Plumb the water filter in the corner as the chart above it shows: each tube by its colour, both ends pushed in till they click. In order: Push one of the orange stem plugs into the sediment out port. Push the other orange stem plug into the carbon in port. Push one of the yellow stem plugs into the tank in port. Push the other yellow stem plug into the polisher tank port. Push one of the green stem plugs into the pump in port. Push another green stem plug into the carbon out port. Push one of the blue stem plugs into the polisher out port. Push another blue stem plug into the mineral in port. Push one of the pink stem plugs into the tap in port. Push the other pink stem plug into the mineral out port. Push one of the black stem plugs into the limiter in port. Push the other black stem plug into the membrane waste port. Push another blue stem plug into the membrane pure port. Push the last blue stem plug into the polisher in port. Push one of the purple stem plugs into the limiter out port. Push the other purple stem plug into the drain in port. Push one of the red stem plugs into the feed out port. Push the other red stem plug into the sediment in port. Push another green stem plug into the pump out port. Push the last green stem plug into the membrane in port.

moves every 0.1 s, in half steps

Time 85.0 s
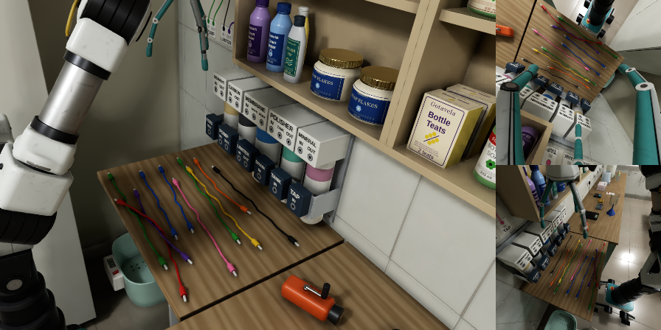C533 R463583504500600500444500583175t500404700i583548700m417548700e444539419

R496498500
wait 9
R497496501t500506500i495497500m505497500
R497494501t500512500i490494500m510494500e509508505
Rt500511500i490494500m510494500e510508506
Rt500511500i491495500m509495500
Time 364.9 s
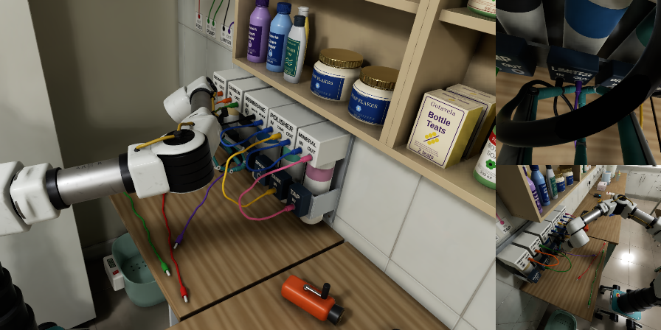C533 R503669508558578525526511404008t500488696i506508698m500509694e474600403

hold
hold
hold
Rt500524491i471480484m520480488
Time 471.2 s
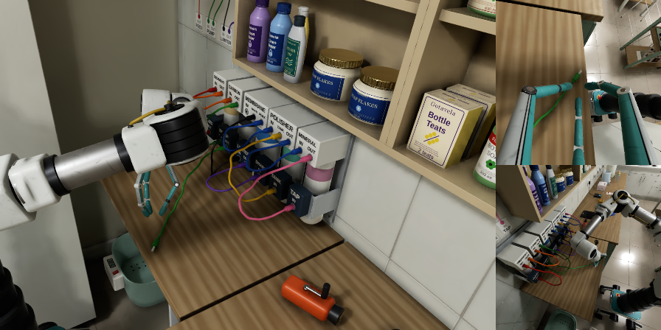C533 R445677455503585447400503499030t500478700i519511700m482511700e469591412

R517536463473536487500
R521542475478528490500
R522540485486518492500
R518530492
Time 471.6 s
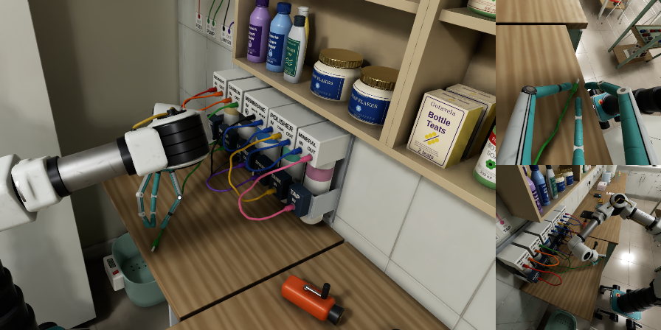C533 R448683450497578437402509516030t500478700i519511700m482511700e470595414

R512518495
R505508499
hold
hold
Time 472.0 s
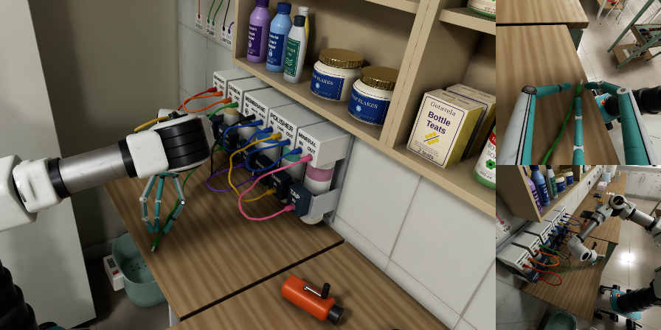C533 R450686449497577436402510517030t500478700i519511700m482511700e470597414

hold
hold
R492512493
R487526486
R481542480500498500500
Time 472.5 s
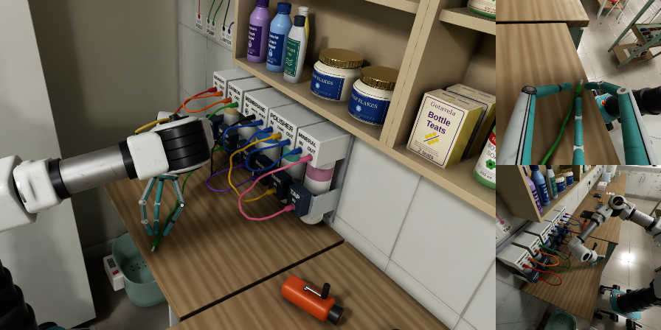C533 R449688448497577437402510517030t500478700i519511700m482511700e470598414

R481546477
R482546483
R488542489500498500500t500503500i498499500m502499500
R492534493t500506499i493496498m502498500
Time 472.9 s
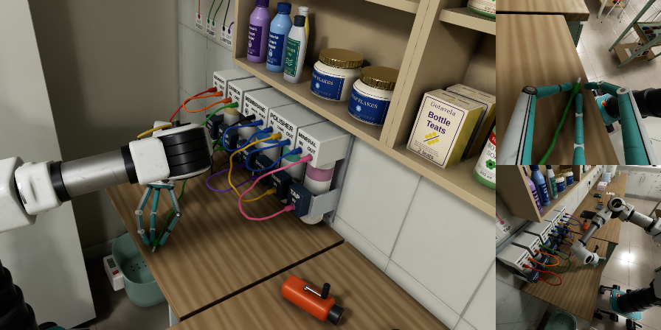C533 R447694446498577437402510516019t500480700i517510700m494506695e471601413

R497528494t500513496i484491494m505495498
Rt500524491i471483487m515488493
Rt500535485i463479479m527480484
R496516495499500502500
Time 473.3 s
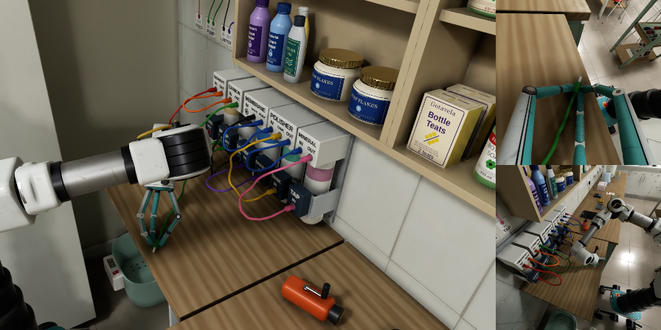C533 R448695445499577436402511515007t500483697i507504696m500505693e471602414

Rt500534486
hold
hold
R494490499501498503500
R496466502501492503500
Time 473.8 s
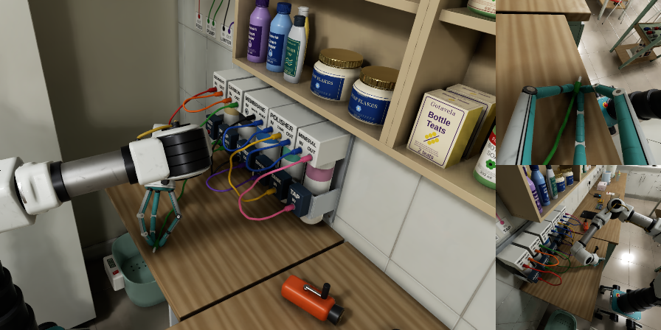C533 R448695445499577436402512515007t500484697i507504696m501505693e471602414

R500440512501484503500
R507418525499474502500t500529489i470481483m522481487
R512414544500464500500t500521493i478486489m514485493e474436533
R520418562500456500500e458422549
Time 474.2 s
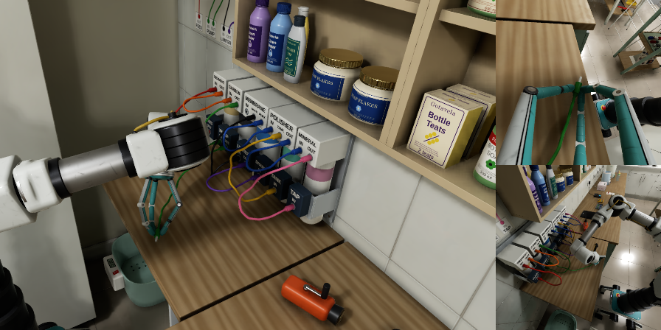C533 R449686448506577436401510504008t500485697i507505697m500506694e469596416

R523424573500452500500m514484492e451422557
R524428574498448499500t500522492m515484491e454436552
R525430572498448499500e456444544
R523434569501448498500e451434537
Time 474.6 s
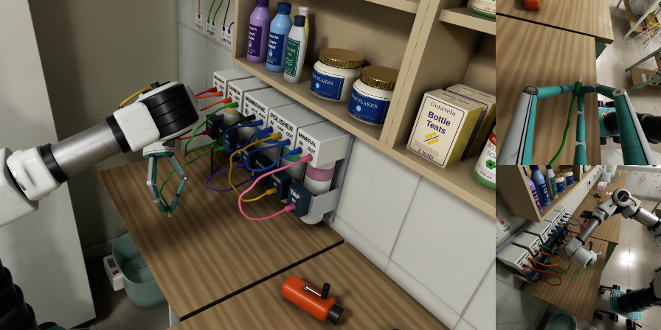C533 R455674460522577440403510477008t500484698i507505697m500506694e462584424

R520434565501448498500e452432528
R514434559501448498500
R507434552501448498500
R501432547501448498500
